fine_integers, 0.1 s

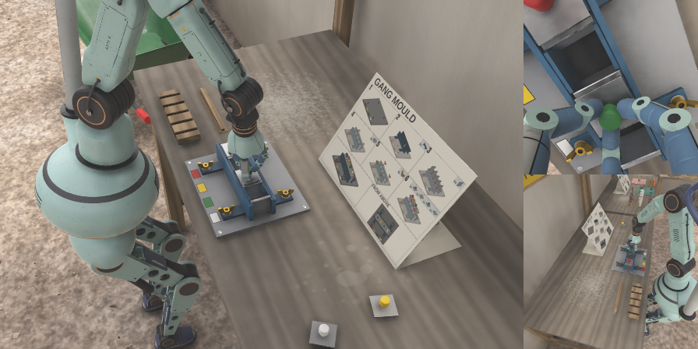R 269 -228 93, 7 7 -100, 52 -85 -3, 17, tips 0 -17 146, 14 8 146, -14 9 146. Base. Camera -88 -1179 1076, 27 66 -70, 92 -38 0
26938,-22847,9278,-29732,-8355,-1288,1679,0,-1668,14624,1378,759,14624,-1431,874,14587,0,0,0

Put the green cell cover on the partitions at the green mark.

26941,-22847,9443,-29731,-8363,-1292,2117,0,-1924,14625,1636,911,14627,-1688,1026,14589,-1,11,1
